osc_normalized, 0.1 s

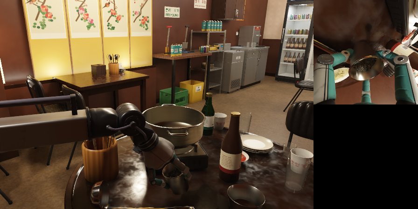R 420 827 88, 23 52 -82, 34 75 57, 54, tips 0 -40 146, 28 18 145, -28 17 145. Camera 821 360 513, -69 66 -31, 69 73 0

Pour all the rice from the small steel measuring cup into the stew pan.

[0.005, 0.006, 0.062, 0.000, 0.000, 0.000, 0.45, 0.000, 0.000, 0.000, 0.000, 0.000, 0.000, 0.000, 0.000, 0.000]
